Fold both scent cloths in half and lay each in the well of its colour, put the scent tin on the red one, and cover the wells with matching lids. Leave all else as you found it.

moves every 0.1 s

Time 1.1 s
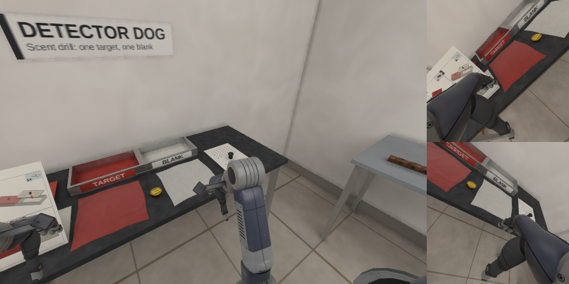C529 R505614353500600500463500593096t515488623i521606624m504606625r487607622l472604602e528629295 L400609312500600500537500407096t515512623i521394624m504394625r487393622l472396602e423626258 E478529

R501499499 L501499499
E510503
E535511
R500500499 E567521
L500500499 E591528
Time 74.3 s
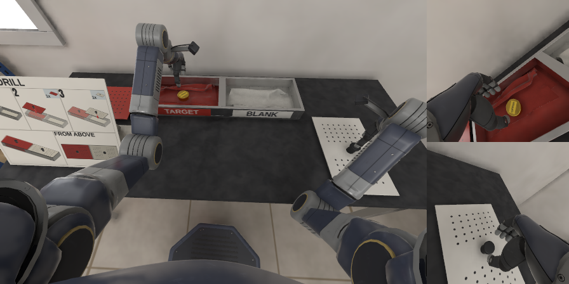C558 R626623330500600500578501563046t515516624i521578625m504577625r487578622l473579609e568623272 L468612397501600500491500400058t515489624i521417626m504416625r487416622l473414609e453603308 E505557

R500526499
R500525499500500499500
R499523499
R499520499
R500511499
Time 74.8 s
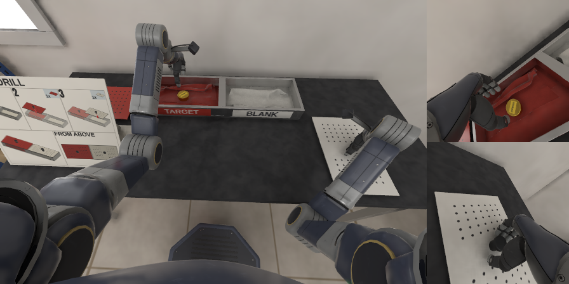C558 R626635330500600499578500563046t515516624i521578625m504577625r487578622l473579609e564627265 L468612397501600500491500400058t515489624i521417626m504416625r487416622l473414609e453603308 E505557

hold
hold
R499499499t500505500i500496500m500496500r500495500l500496500
Rt500506500i500495500m500495500
Rt500506500i500495500m500495500r500494500l500496500
Rt500504500i500495500m500495500r500494500l500495500
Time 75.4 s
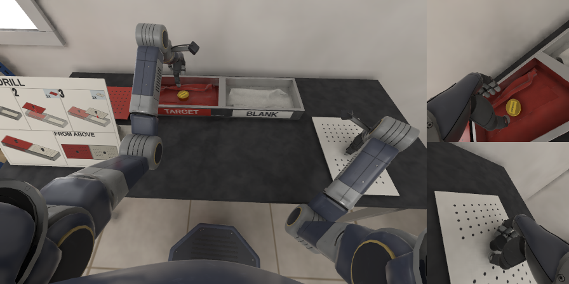C558 R626636330501600499578500563035t515523624i521572625m504572625r487572622l473575609e564627264 L468612397501600500491500400058t515489624i521417626m504416625r487416622l473414609e453603308 E505557

Rt500504500i500495500m500495500r500494500
Rt500504500i500495500m500495500r500494500l500495500
Rt500504500i500495500m500495500r500494500l500495500
Rt500504500i500495500m500495500r500494500l500495500
Rt500505500i500495500m500495500r500494500l500495500
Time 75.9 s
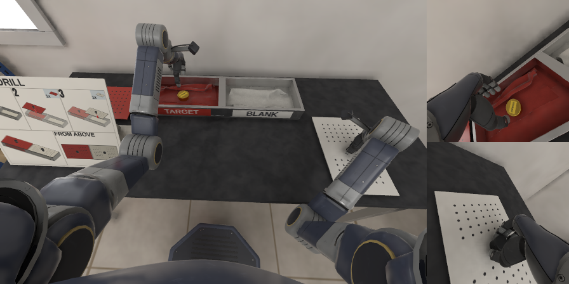C558 R626636330501600500578500563022t515528625i521565626m504565626r487562622l472567609e564627264 L468612397501600500491500400058t515489624i521417626m504416625r487416622l473414609e453603308 E505557

Rt500505500i501500500m500500499r500494500l500495500
Rt500503499i500498499m500499499r500498500l500495500
Rt500509497i500494498m500497499
Rt501515495i499490497m500494498
Rt501516495
Rt500510497i499493498m500496498
Rm500496499
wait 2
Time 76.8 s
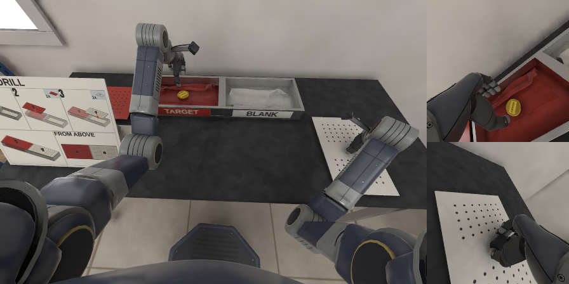C558 R626636330501600499578500563019t515530624i521564625m503564625r487559622l472561609e564627264 L468612397501600500491500400058t515489624i521417626m504416625r487416622l473414609e453603308 E505557

R500487499
R500473499
R499463500t501511497
R497460501t501513496i500492498m501495498
R490462508500495500500t501514496i500491498
